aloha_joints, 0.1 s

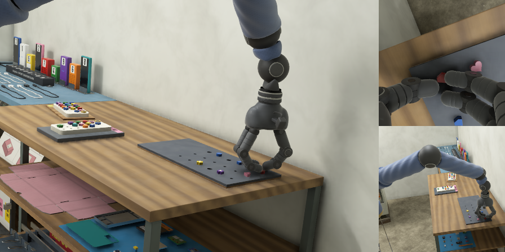R joints 20 119 -59 94 -51 25 -11, 316 -974 18, 1 0 -100, -8 100 0, 4, tips 0 -16 159, 15 13 161, -15 10 160. Torso joints 612. Base. Camera -1001 -502 429, 95 -20 -22, -18 -98 9
[0.348, 2.083, -1.036, 1.640, -0.887, 0.429, -0.199, 0.03, 0.000, -0.016, 0.159, 0.015, 0.013, 0.161, -0.015, 0.010, 0.160, 0.612, 0.000, 0.000, 0.000]

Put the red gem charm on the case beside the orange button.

[0.347, 2.094, -1.027, 1.644, -0.895, 0.437, -0.199, 0.00, 0.000, -0.014, 0.158, 0.015, 0.010, 0.159, -0.015, 0.009, 0.160, 0.612, 0.000, 0.000, 0.000]
